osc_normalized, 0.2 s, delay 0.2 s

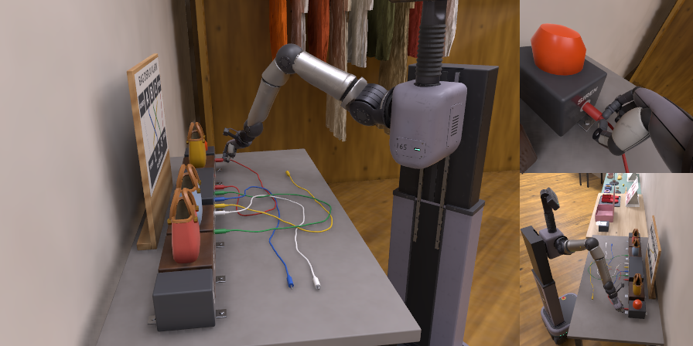R 195 -693 32, 41 -25 -88, -51 -86 0, 0, tips 15 30 89, 16 45 92, 6 38 53, -8 36 47. Base. Camera 1209 509 562, -66 -66 -35, -70 72 -4

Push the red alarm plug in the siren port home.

[-0.024, 0.013, -0.002, 0.000, 0.000, 0.000, 1.00, 0.000, 0.000, 0.000, 0.000, 0.000, 0.000, 0.000, 0.000, 0.000, 0.000, 0.000, 0.000, 0.001, -0.001, 0.001]
